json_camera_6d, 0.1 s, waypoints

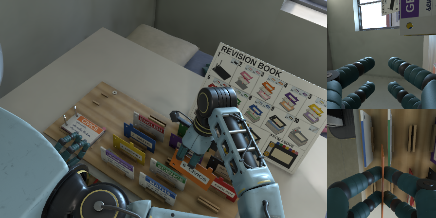R 67 136 814, -22 69 69, 53 -51 68, 0, tips 19 -4 130, 19 7 130, -19 7 130, -19 -5 130. L -253 98 924, 68 -69 26, 4 39 92, 16, tips 19 16 131, 19 -16 131, -19 -16 131, -19 16 131. Base. Camera 897, 9 -64 -77
{"right": {"position": [0.067, 0.136, 0.814], "rotation": [-0.817, -0.518, 0.253, 0.532, -0.509, 0.677], "gripper": 0.000, "thumb": [0.019, -0.004, 0.130], "index": [0.019, 0.007, 0.130], "middle": [-0.019, 0.007, 0.130], "ring": [-0.019, -0.005, 0.130]}, "left": {"position": [-0.253, 0.098, 0.924], "rotation": [0.733, 0.613, -0.293, 0.045, 0.386, 0.921], "gripper": 0.016, "thumb": [0.019, 0.016, 0.131], "index": [0.019, -0.016, 0.131], "middle": [-0.019, -0.016, 0.131], "ring": [-0.019, 0.016, 0.131]}, "base": [0.000, 0.000, 0.000]}

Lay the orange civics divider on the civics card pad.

{"right": {"position": [-0.014, 0.094, 0.834], "rotation": [-0.776, -0.587, 0.228, 0.503, -0.359, 0.786], "gripper": 0.000, "thumb": [0.019, 0.018, 0.116], "index": [0.019, -0.025, 0.107], "middle": [-0.019, -0.025, 0.107], "ring": [-0.019, 0.028, 0.106]}, "left": {"position": [-0.265, 0.087, 0.907], "rotation": [0.672, 0.694, -0.259, 0.177, 0.189, 0.966], "gripper": 0.017, "thumb": [0.019, 0.016, 0.130], "index": [0.019, -0.016, 0.131], "middle": [-0.019, -0.017, 0.131], "ring": [-0.019, 0.017, 0.131]}, "base": [0.000, 0.000, 0.000]}
